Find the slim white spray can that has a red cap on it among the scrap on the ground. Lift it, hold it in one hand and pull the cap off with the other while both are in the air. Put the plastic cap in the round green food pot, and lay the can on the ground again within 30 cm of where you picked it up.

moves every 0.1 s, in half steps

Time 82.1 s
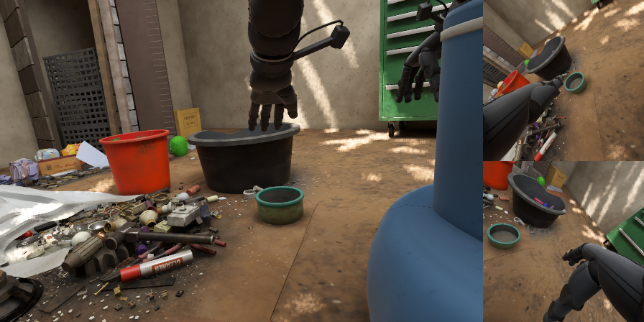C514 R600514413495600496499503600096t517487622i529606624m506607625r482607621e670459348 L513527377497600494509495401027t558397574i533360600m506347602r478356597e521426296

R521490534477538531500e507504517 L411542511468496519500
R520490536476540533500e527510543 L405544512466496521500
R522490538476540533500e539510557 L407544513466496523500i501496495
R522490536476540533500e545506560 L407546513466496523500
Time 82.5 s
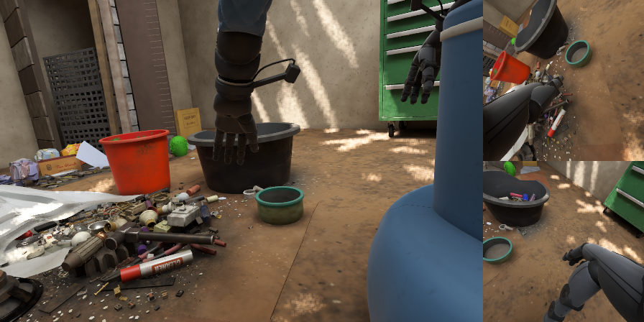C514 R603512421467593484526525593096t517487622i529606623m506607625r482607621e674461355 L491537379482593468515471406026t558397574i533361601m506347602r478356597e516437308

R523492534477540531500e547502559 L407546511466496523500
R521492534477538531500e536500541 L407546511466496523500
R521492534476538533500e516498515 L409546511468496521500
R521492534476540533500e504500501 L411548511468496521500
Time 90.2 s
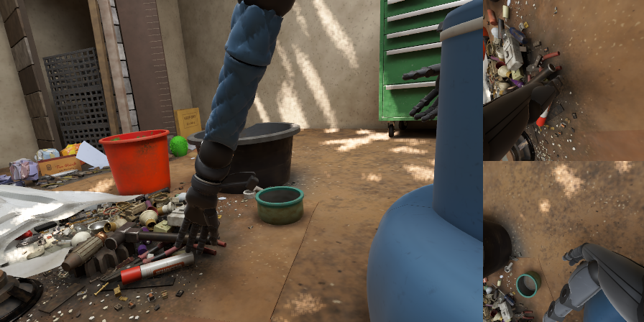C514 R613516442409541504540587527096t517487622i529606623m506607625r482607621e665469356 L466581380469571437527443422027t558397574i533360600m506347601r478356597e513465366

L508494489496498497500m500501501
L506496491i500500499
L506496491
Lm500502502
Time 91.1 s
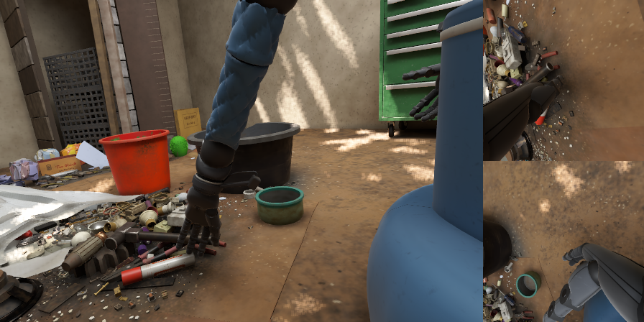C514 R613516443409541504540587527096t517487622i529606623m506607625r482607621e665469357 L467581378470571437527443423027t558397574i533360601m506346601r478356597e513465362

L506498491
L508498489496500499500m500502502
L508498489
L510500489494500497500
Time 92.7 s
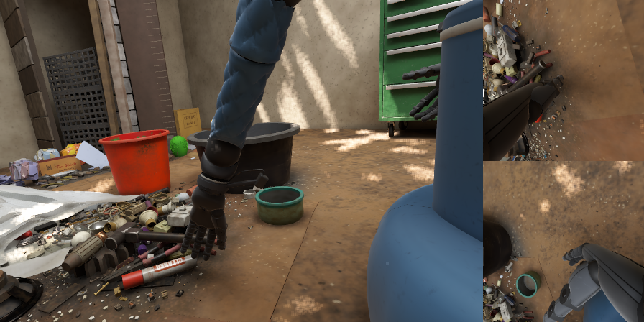C514 R613516442409541504540587527096t517487622i529606623m506607625r482607621e665469356 L471579373471570434527440425027t558397574i533360600m506347601r478356597e515465353

L500488500
hold
hold
hold
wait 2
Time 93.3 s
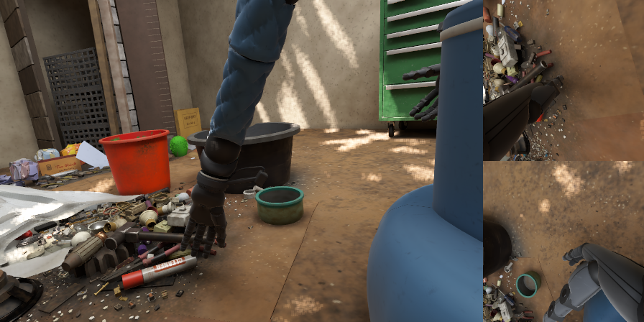C514 R613516442409541504540587527096t517487622i529606623m506607625r482607621e665469356 L471578373471570434527440425027t558397574i533360600m506347601r478356597e515465352

L500498502
hold
hold
hold
L481494517502502502500
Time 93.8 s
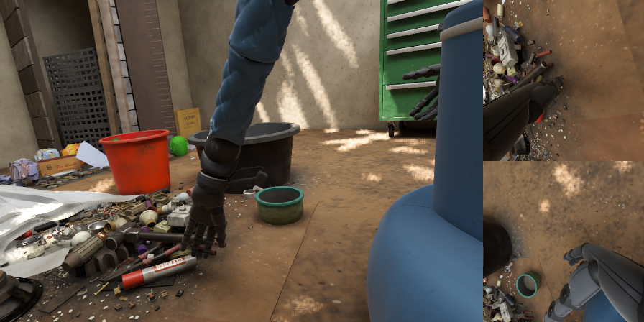C514 R613516442409541504540587527096t517487622i529606623m506607625r482607621e665469356 L471578373471570434527440425027t558397574i533360600m506347601r478356597e515465352

L466492533503502505500
L473500526
L493510507
L500512500
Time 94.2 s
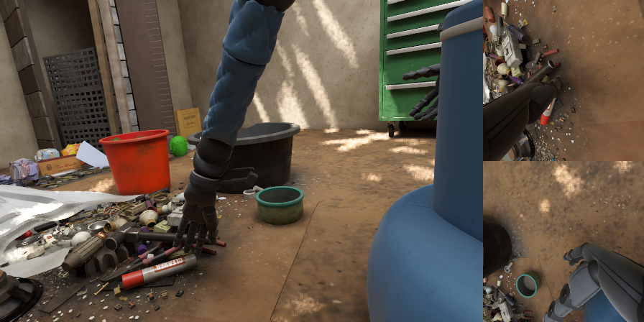C514 R613516442409541504541587527096t517487622i529606623m506607625r482607621e665469356 L466579378470570435527441424027t558397574i533360600m506347601r478356597e513465360

L502510500
hold
hold
hold
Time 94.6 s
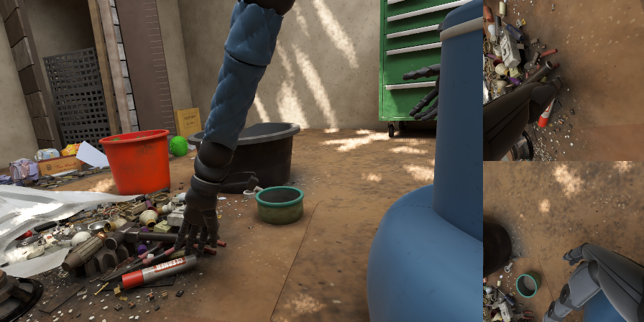C514 R613516442409541504540587527096t517487622i529606623m506607625r482607621e665469356 L466581378469570436527441424027t558397574i533360600m506347601r478356597e513465364

hold
hold
L501496496
hold
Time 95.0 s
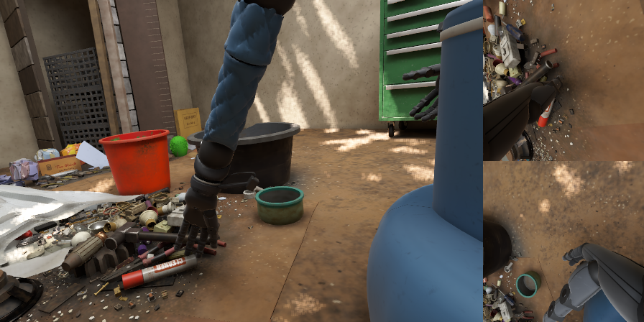C514 R613516442409541504540587527096t517487622i529606623m506607625r482607621e665469356 L466581378469570435527441424027t558397574i533360600m506347601r478356597e513465364

hold
hold
L502496498
L507496495
L509496493
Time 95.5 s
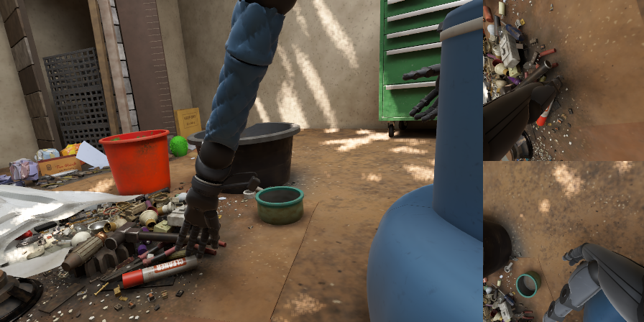C514 R613516442409541504540587527096t517487622i529606623m506607625r482607621e665469356 L467581377470570435527441424027t558397574i533360600m506347601r478356597e513465363

L509496493498500498500
L509494493
L509494493
L510496491
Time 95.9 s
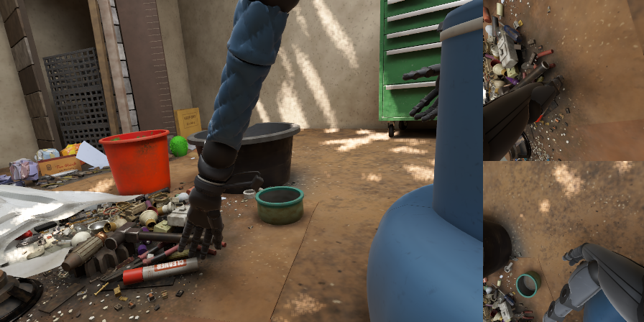C514 R613516442409541504540587527096t517487622i529606623m506607625r482607621e665469356 L469580376470570435526441424027t558397574i533360600m506347601r478356597e514465359

L509496493
L509496493498498498500i500500499
L509498493
L507496493
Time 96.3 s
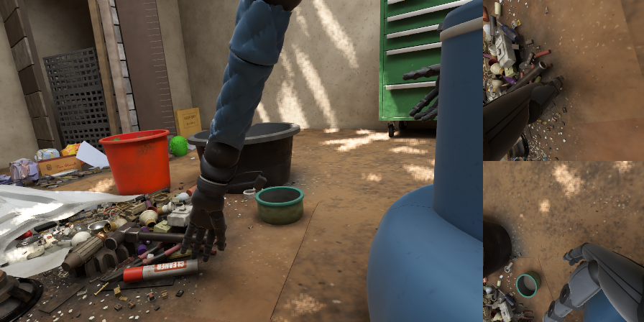C514 R613516442409541504540587527096t517487622i529606623m506607625r482607621e665469356 L471580374472570434526440425026t558397574i533362602m506347601r478356597e515465358

L507494495i501496495
L503490496
L503488496
L500486498
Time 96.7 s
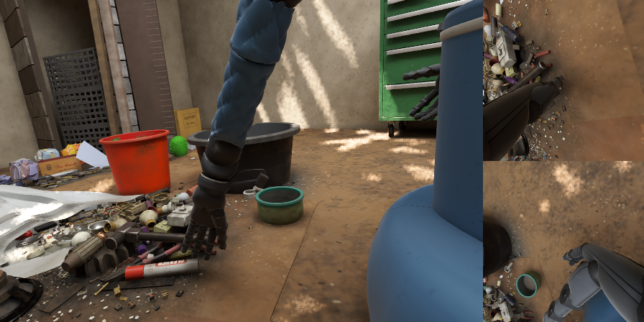C514 R613516442409541504540587527096t517487622i529606623m506607625r482607621e665469356 L471579373472570434526440425027t558397574i533361601m506347601r478356597e515465354

L500486500
L500486500
L500486498
hold
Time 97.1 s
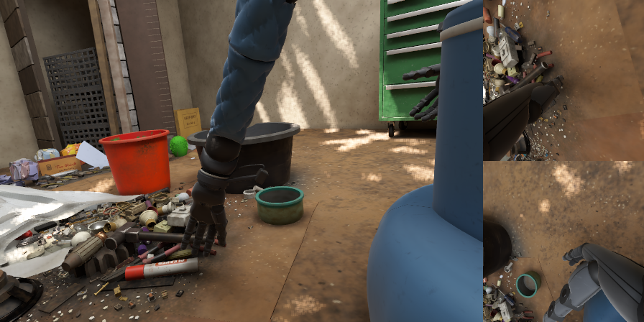C514 R613516442409541504540587527096t517487622i529606623m506607625r482607621e665469356 L471577373472570434526440425027t558397574i533360601m506347601r478356597e515465350

L500494502
L500496500
hold
L502496498502496498500
L519492497512472492500
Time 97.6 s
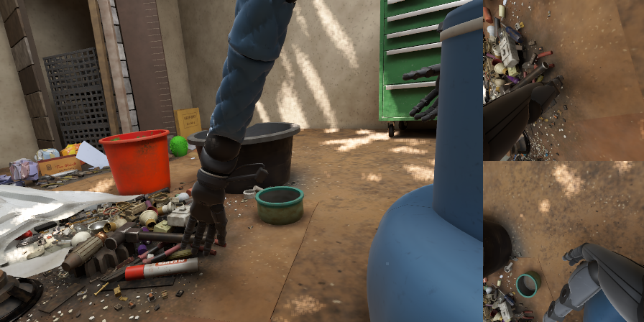C514 R613516442409541504540587527096t517487622i529606623m506607625r482607621e665469356 L471576373473570434527440425027t558397574i533360601m506347601r478356597e515464350

L535490496525442486500
L539494507531426483500
L533500520533424483500
L527504533537426484500
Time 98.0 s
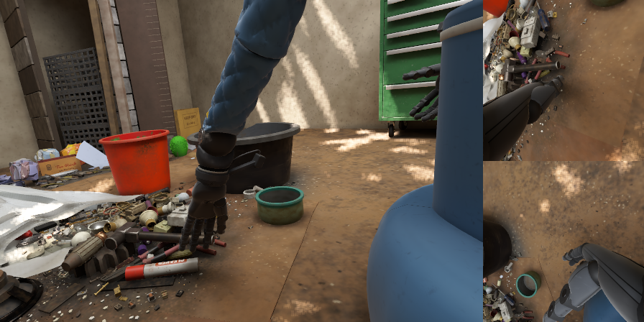C514 R613516442409541504540587527096t517487622i529606623m506607625r482607621e665469356 L480576376513584448557451434027t558397574i533360600m506347601r478356597e519465345

L522506540537428486500
L514508547537430486500
L509510552537432488500
L501512555534440490500
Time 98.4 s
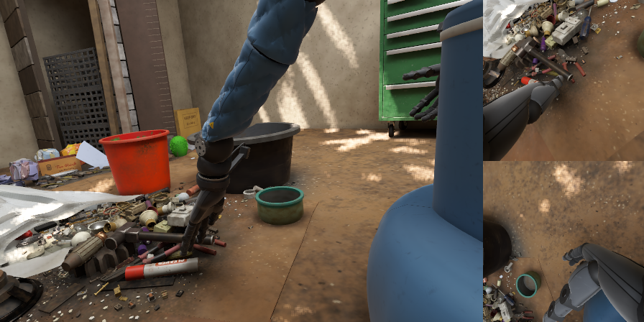C514 R613516442409541504541587527096t517487622i529606623m506607625r482607621e665469356 L485579387541591489582458461027t558397574i533360600m506347601r478356597e523467349

L495514554530450491500
L494518534517470495500
L498520510506490499500
L500516500
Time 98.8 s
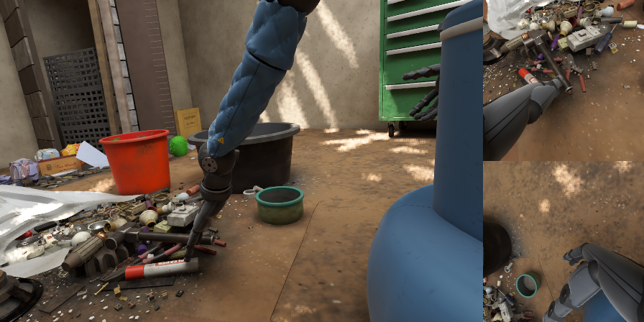C514 R613516442409541504541587527096t517487622i529606623m506607625r482607621e665469356 L484584396545588513588459476027t558397574i533360600m506347601r478356597e520467360

L498510500500500502500
L500504500
Lr500500499
hold
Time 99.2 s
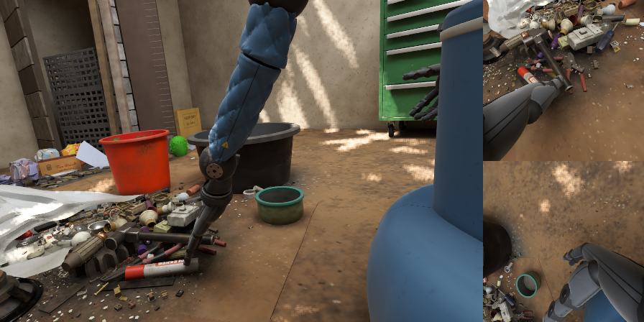C514 R613516442409541504540587527096t517487622i529606623m506607625r482607621e665469356 L484586396544589513588460476027t558397574i533360600m506347601r478356597e517466365

hold
L502498498r500500501
L502500498r500501501
L506498499500502498500r500501501
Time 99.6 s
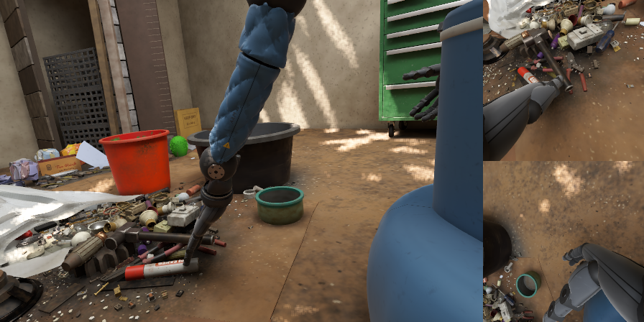C514 R613516442409541504540587527096t517487622i529606623m506607625r482607621e665469356 L484586396543589513589460476027t558397574i533360600m506347601r478355596e516466366

L517496497500508498500r500501501
L530496493501512496500
L538494488501516496500m500501501
L542494489501518494500r500502502
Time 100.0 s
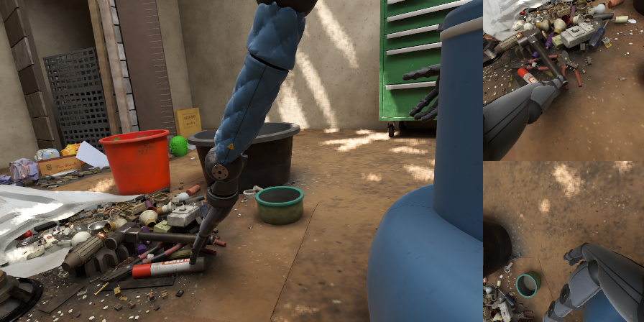C514 R613516442409541504540587527096t517487622i529606623m506607625r482607621e665469356 L489586394545589510586460469027t558397574i533360600m506346601r478355596e521467360

L544496489499518494500
L546498492499516494500i500497496
L548496492501514494500m500502502r500502503
L546496492499514494500
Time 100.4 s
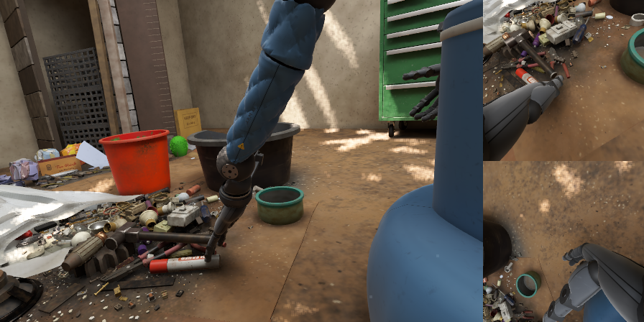C514 R613516442409541504540587527096t517487622i529606623m506607625r482607621e665469356 L498586392547588504581458459028t558397574i533360600m506346600r478355595e526468354

L546496494499512492500m500502503r500503504
L545496497499508492500m500502503r500502503
L549496498500502490500r500503503
L548496502500498490500
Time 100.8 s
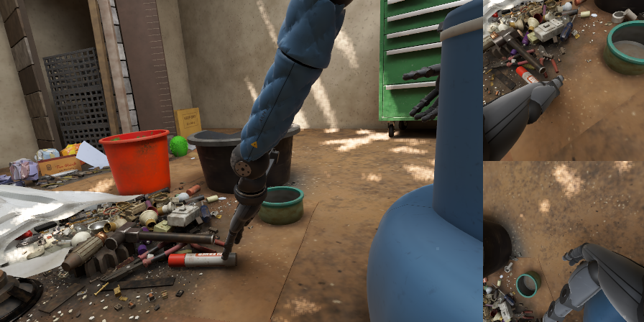C514 R613516442409541504540587527096t517487622i529606623m506607625r482607621e665469356 L507585392550586501577456454028t558397574i533360600m506346600r478355596e531468350

L548494506498494489500m500503503r500504504
L549494508498490488500r500503503
L549494510498488488500r500503503
L549494510498486488500
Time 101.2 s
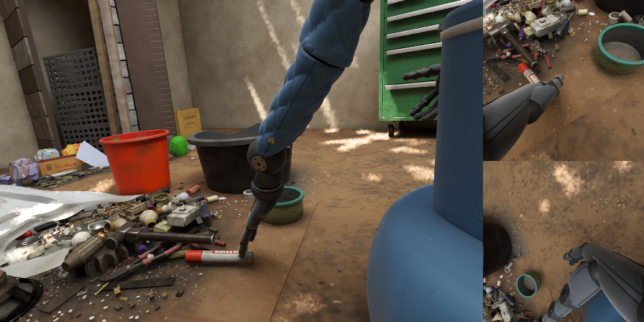C514 R613516442409541504540587527096t517487622i529606623m506607625r482607621e665469356 L517583394554584504578452460027t558397574i533360600m506347601r478355596e538469348

L549494510500484486500
L547494510500482486500m500502502r500503503
L545492512498478486500i500500499
L542492513501472484500r500503504
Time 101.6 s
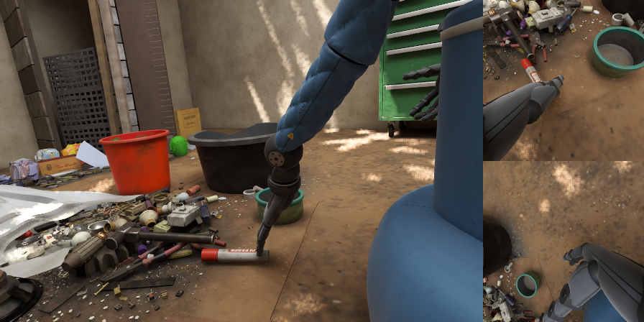C514 R613516442409541504540587527096t517487622i529606623m506607625r482607621e665469356 L526582397559580513579446471026t558397574i533360600m506348602r478356597e547469347

L536492514503470484500i500500499m500502502r500504504
L525496508500480488500i501496495r500504504
L514498502499490492500e492500499
L518498503502486490500m500500501r501504505
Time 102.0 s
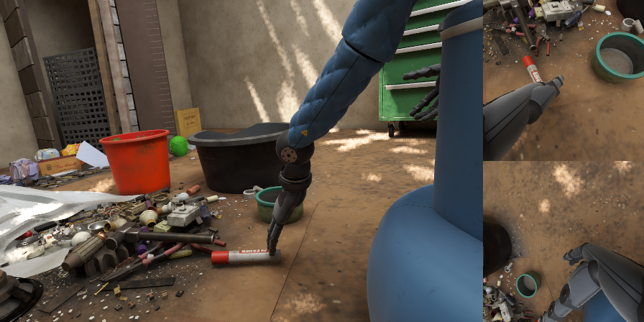C514 R613516442409541504540588527096t517487622i529606623m506607625r482607621e665469356 L531580400560576523580442482026t558397574i533361601m506349603r478356597e551468347

L516498503502486490500e493500495
L514498502502490490500e487500494
L515498505502482488500m500500499e495500495
L521496506502480488500m500501501e501500496
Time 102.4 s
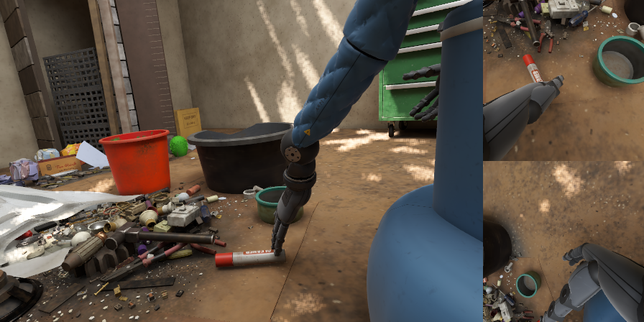C514 R613516442409541504540587527096t517487622i529606623m506607625r482607621e665469356 L533579402560574531579440490026t558397574i533360601m506348603r478355596e551468345

L518498501502488490500m500500499e493498495
L516498501502488490500m500499499
L514500500501488492500
hold
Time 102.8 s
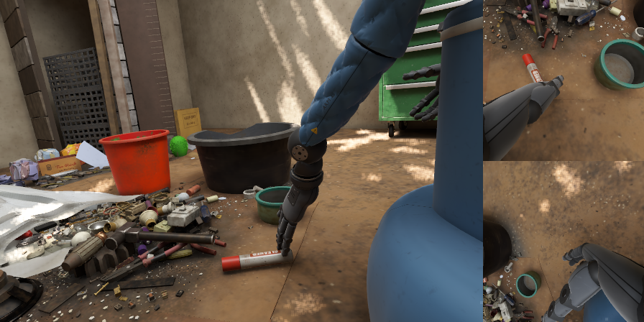C514 R613516442409541504540588527096t517487622i529606623m506607625r482607621e665469356 L535579402559572536578438496026t558397574i533360601m506349604r478356598e553468344

L500498500500500500500m500498497
Lm500497497
R500500502 L514500498501498494500m500499499r500498497
R500502502 Lr500496496
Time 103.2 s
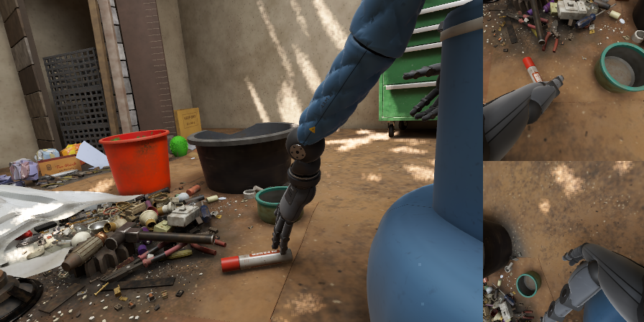C514 R613516442409541504540587527096t517487622i529606623m506607625r482607621e665469356 L534579403558573536579439496027t558397574i533360601m506346601r478359600e553468344

L509500497
Lr500498498
hold
Lm500501501e483500493
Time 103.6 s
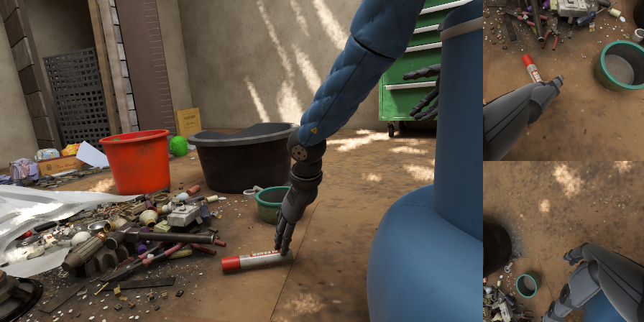C514 R613516442409541504540587527096t517487622i529606623m506607625r482607621e665469356 L534579403559572536579438496027t558397574i533360600m506346601r478356597e553468344

Le466498484
Le456498482
Le454498486
Le455498490
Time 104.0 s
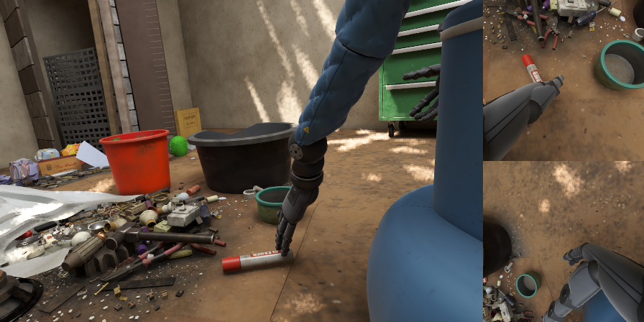C514 R613516442409541504540587527096t517487622i529606623m506607625r482607621e665469356 L535579402559572536579438496027t558397574i533360600m506347601r478355597e545467341

Le455498492
Le456498497
Lr500501500e457496501
Le457496503
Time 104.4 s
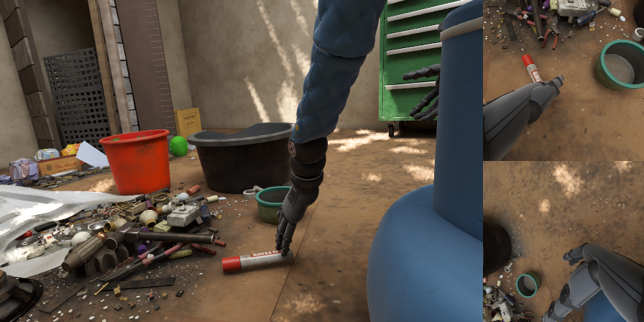C514 R613516442409541504540587527096t517487622i529606623m506607625r482607621e665469356 L535579402559572536579438496027t558397574i533360600m506347602r478356597e536466339

Le459496505
Lr500501502e460496507
Lr500501502e460496509
Le462496512
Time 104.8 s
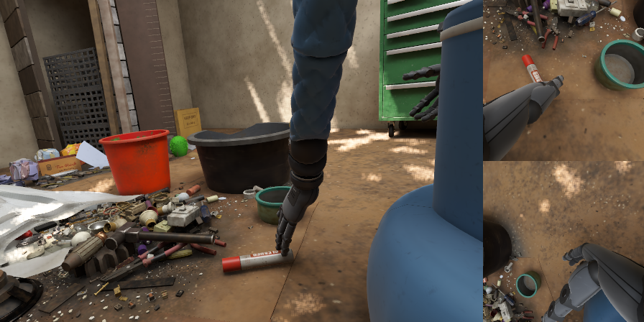C514 R613516442409541504540587527096t517487622i529606623m506607625r482607621e665469356 L535579402559572536579438496027t558397574i533360600m506348602r478356597e527465340

Lr500500501e469496513
hold
hold
Lr500502502
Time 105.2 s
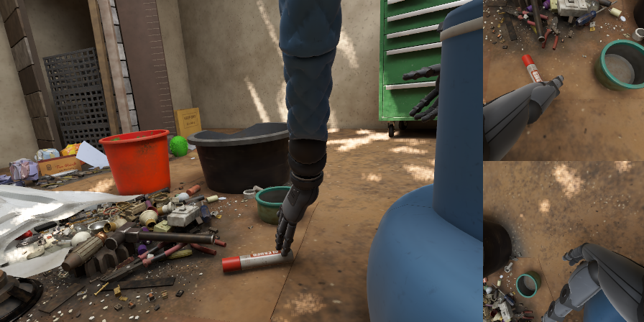C514 R613516442409541504540587527096t517487622i529606623m506607625r482607621e665469356 L535579402559572536578438496027t558397574i533360600m506347602r478356598e524465341

Lr500503503
Lm500499499r500503502
L502498500501496496500r500501500
L506498501501490492500r500499498
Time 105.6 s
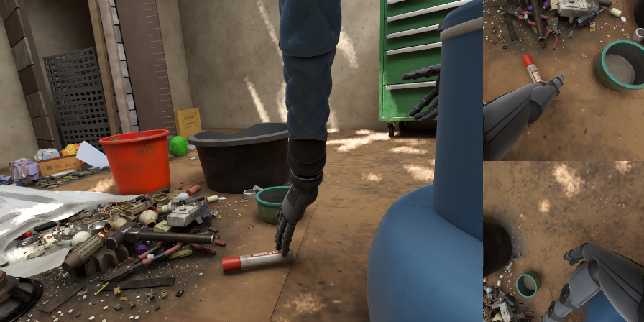C514 R613516442409541504540587527096t517487622i529606623m506607625r482607621e665469356 L535579402559572537578438497027t558397574i533360600m506347602r478356597e524465341

L512498500502484490500r500500499
L519498497504478490500r500501501
L519500495504476490500r500501501
L517500495503480492500m500501501
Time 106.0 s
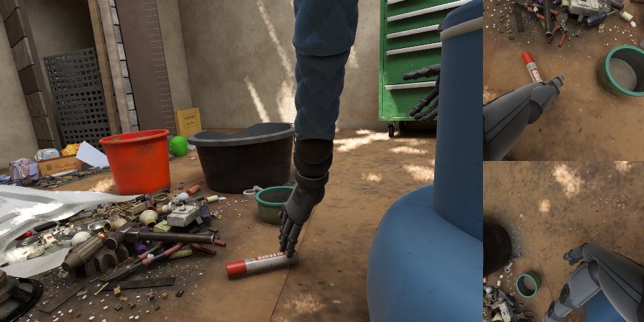C514 R613516442409541504540587527096t517487622i529606623m506607625r482607621e665469356 L537578403556569546576435506028t558397574i533360600m506346600r478354593e529465339

L515502494501486492500
L511502496m500502502r500502503
L507502497501496494500m500502503
Lm500502503
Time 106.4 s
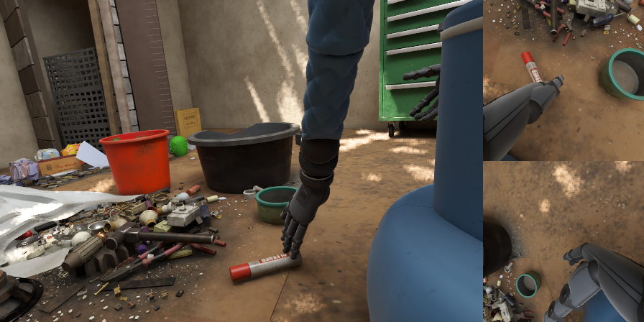C514 R613516442409541504540588527096t517487622i529606623m506607625r482607621e665469356 L538578403553569549575434510028t558397574i533360600m506346600r478353593e533466338

Lm500503503r500503504
L507500497503494492500r501504505
L504500501503486492500r501504506
L504500503504480490500r501505506
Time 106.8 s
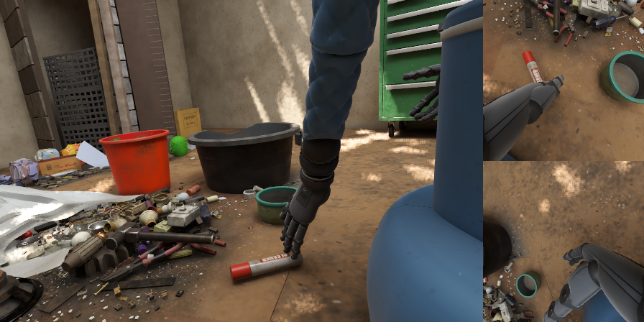C514 R613516442409541504540587527096t517487622i529606623m506607625r482607621e665469356 L537578403551568552574434513027t558397574i533360600m506348602r478354595e534466338

L504500503504478490500m500502502r501506507
L502502500503478492500r501504504
L502502500505478493500m500500501r501504505
L502500500505484493500r501505505
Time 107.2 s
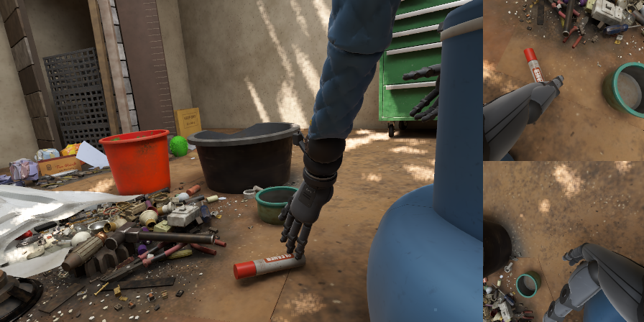C514 R613516442409541504540588527096t517487622i529606623m506607625r482607621e665469356 L536577405544566561570432522025t558397574i533360600m506351605r478355596e540466337

L504502499503492492500i500500499m500498498
L504500499
L506494499i500500499m500497497
L506486499i501496495m500495495
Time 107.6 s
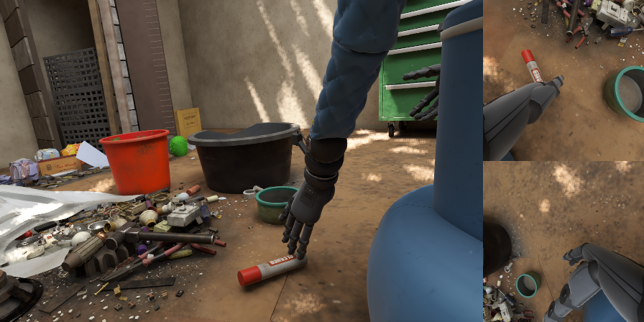C514 R613516442409541504540587527096t517487622i529606623m506607625r482607621e665469356 L537577405543565563568431524025t558397574i533362603m506349604r478358600e541466337

L502478502m500496496r500501502
L500470500m500499499r500497497
L500460500m500501501r500496496
L500464500
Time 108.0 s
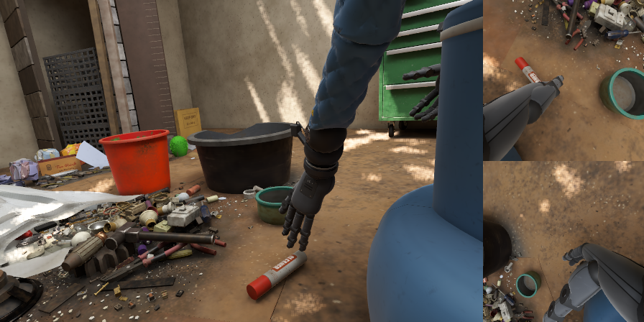C514 R613516442409541504540587527096t517487622i529606623m506607625r482607621e665469356 L537571405544564563567430524027t558397574i533361601m506346601r478357599e541464331

hold
hold
L500498500
hold
hold
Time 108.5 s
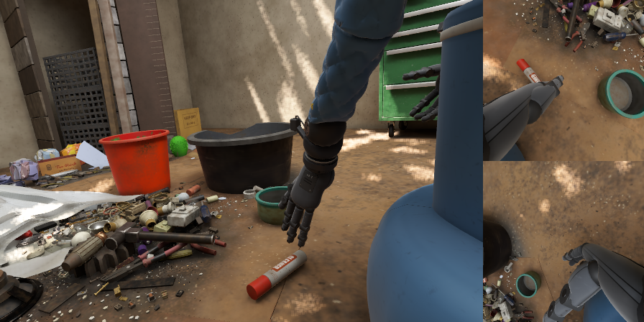C514 R613516442409541504540587527096t517487622i529606623m506607625r482607621e665469356 L537569405544564563567430524027t558397574i533360601m506347602r478356597e540463330

L500500500
hold
hold
hold
Lt504503502i500499499
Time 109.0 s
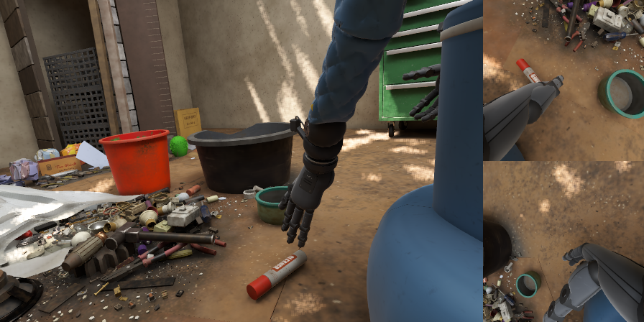C514 R613516442409541504540587527096t517487622i529606623m506607625r482607621e665469356 L537569405544564563567430524027t558397574i533360601m506347602r478356597e540463330

Lt519520513i499507508m500507507r501511510
Lt521549531i498517515m500520516r505551523
Lt498577544i497528520m500535520r508591502
Lt455591539i498521514m500535516r507588463
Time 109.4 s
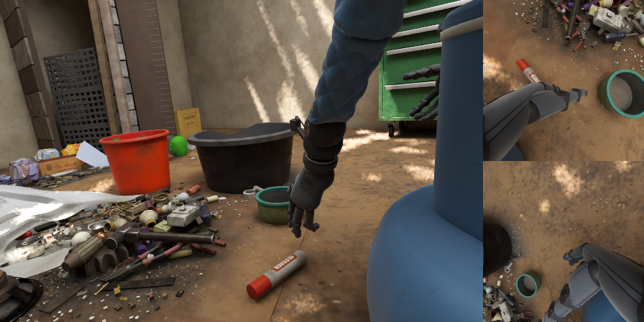C514 R613516442409541504540587527096t517487622i529606623m506607625r482607621e665469356 L537569405544564563567430524060t574454611i530381618m506374620r485429615e540463330

Lt441573520i498516508r504553451
Lt458542504i499509504m500513502
Lt478519496
Lt491507498r500500494
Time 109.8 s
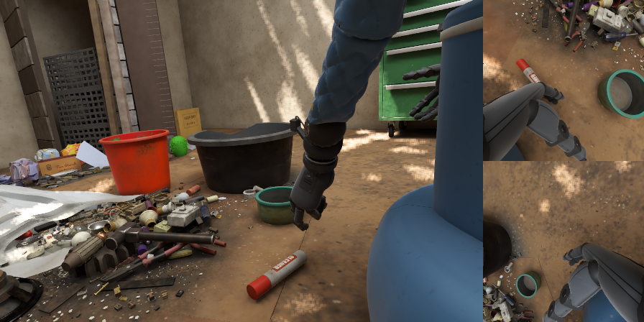C514 R613516442409541504540587527096t517487622i529606623m506607625r482607621e665469356 L537569405544564563567430524096t521511623i529394624m506393625r487460571e540463330

hold
Rr501490501
Rr504458495
Rr505437468
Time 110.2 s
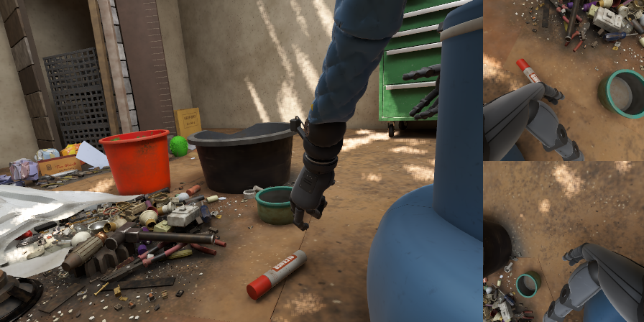C514 R613516442409541504540587527096t517487622i529606623m506607625r485579621e665469356 L537569405544564563567430524096t517513622i529394624m506393624r487460567e540463330

Rr504447448
Rr501475453
hold
hold
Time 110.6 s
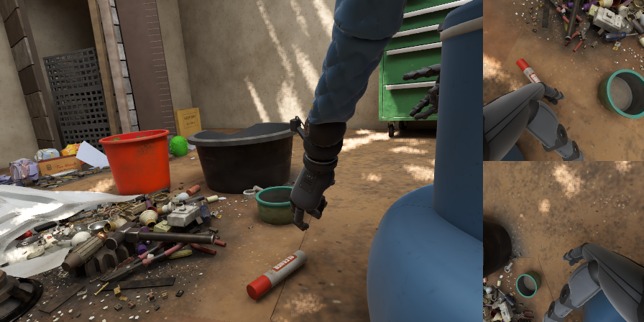C514 R613516442409541504540587527096t517487622i529606623m506607625r487540568e665469356 L537569405544564563567430524096t517513622i529394624m506393624r487460567e540463330

Rr500500497
hold
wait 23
L485504491496520512500t500491502i500503501m500503500e473500504
L470510483492540523500t500485502i499508501m500509500
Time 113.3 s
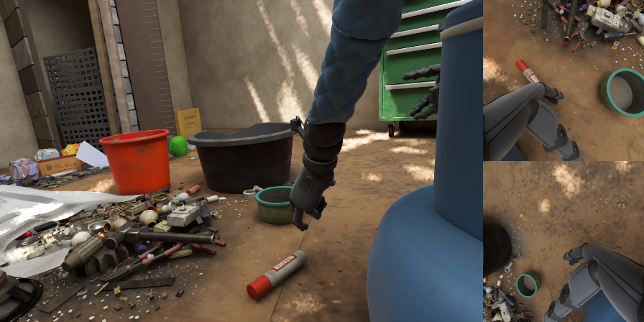C514 R613516442409541504540588527096t517487622i529606623m506607625r487540566e665469356 L536570404545566560571433520096t517511622i529395624m506394624r487460567e538463330

L465512480489548527500t500483501i499511501m500512500
L467512478489548529500t500488500i499512500m500512500
L466512476489548529500t500489500i499511500m500512500
L469512479489546527500t500492500i499511500m500512500
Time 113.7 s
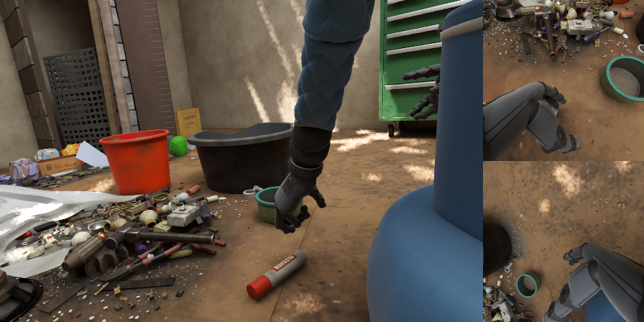C514 R613516442409541504540587527096t517487622i529606623m506607625r487540566e665469356 L528573398548580536587450495068t517494624i528410625m506408624r487460567e530463331

L469514479491546527500t500489500i499511500m500512500
L469514479491548527500t500493500i499511500m500512500
L471514479489548527500t500496500i500504500m500505500e476500512
L471512481489546529500t500498500i500504500m500504500e480500513
